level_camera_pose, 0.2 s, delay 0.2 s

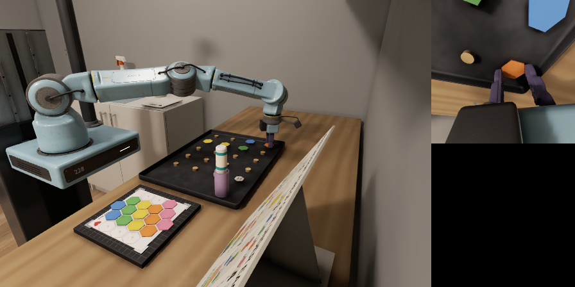R 203 379 886, 0 100 1, -2 -1 100, 34. Base. Camera 1184, -1 39 92, 100 2 0
R551595471500600501498499600034 B500500500

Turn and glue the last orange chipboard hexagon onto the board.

R550593471500600501497499600031
